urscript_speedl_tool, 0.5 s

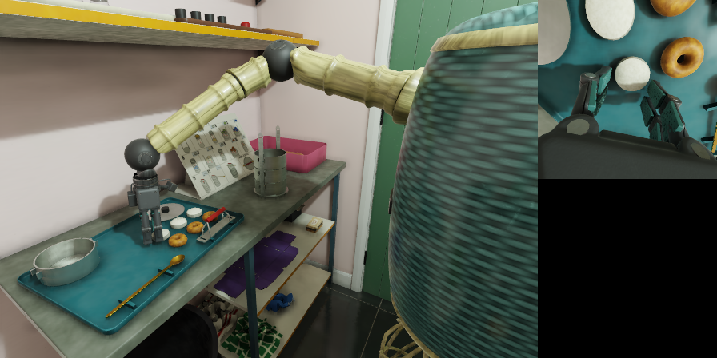R -353 438 708, -6 100 -3, 46 0 -89, 59. Base. Camera 471, -1 37 93, 100 3 0

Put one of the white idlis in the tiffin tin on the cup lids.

speedl(in_tool([-0.001, 0.000, 0.002, 0.00, 0.00, 0.00]), a=5)
rq_move(148)
set_base([0.000, 0.000, 0.000])
